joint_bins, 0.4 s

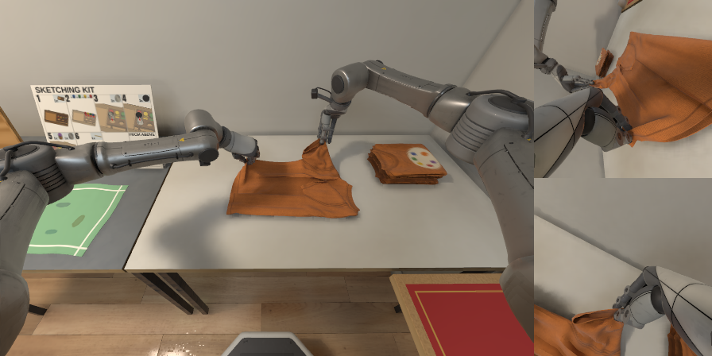R joints 79 45 -72 55 -98 72 -144, 767 -205 105, -32 10 -94, 93 -13 -34, 0, tips 17 42 135, 26 52 135, 6 54 137, -11 51 131. L joints 65 50 -71 105 66 -40 -26, 699 71 65, 47 0 -88, 0 100 0, 0, tips 17 -41 135, 25 -57 136, 6 -56 136, -11 -51 132. Torso joints 641. Base. Head 0 46. Camera 137 0 560, 69 0 -72, 0 -100 0

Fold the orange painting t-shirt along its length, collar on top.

129 118 129 105 132 131 114 0 128 128 128 128 128 128 128 128 128 128 128 128 128 128 128 128 128 128 128 0 128 128 128 128 128 128 128 128 128 128 128 128 128 128 128 128 128 128
